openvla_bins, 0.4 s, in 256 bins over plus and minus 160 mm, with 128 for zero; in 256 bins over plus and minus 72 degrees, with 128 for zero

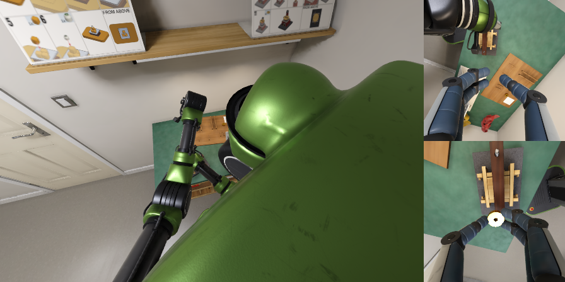R -164 121 888, -2 49 87, 57 72 -39, 19, tips 0 -18 145, 12 19 147, -12 17 147. L -103 -73 757, 1 54 84, -56 -69 45, 16, tips 0 17 146, 12 -16 146, -12 -16 147. Base. Head -54 57. Camera 1801, 0 -54 -84

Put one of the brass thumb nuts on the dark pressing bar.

126 133 130 127 127 126 8 128 128 128 128 128 128 128 128 128 128 128 128 128 128 128 35 128 128 128 128 128 128 128 128 128 128 128 128 128 128
